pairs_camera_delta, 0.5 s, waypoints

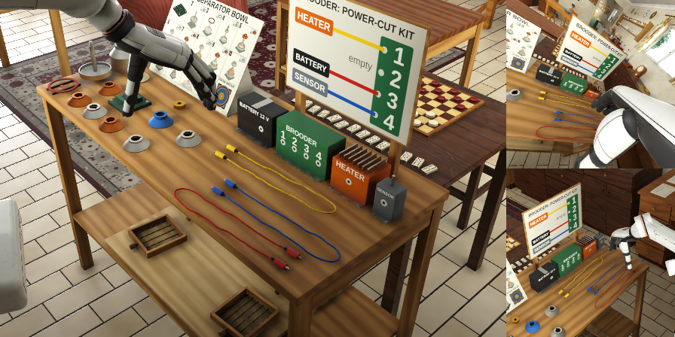R -178 -138 1252, 0 81 59, 94 -20 27, 136, tips 21 -15 175, 30 148 177, 6 149 178, -18 150 173, -40 147 146. Base. Camera 951, 0 -81 -59

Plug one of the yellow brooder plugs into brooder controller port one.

grip=-29 index index_x=-7 index_y=+0 index_z=-1 middle middle_x=+2 middle_y=-74 middle_z=-38 ring ring_x=+2 ring_y=-73 ring_z=-25 little little_x=+6 little_y=-54 little_z=+2
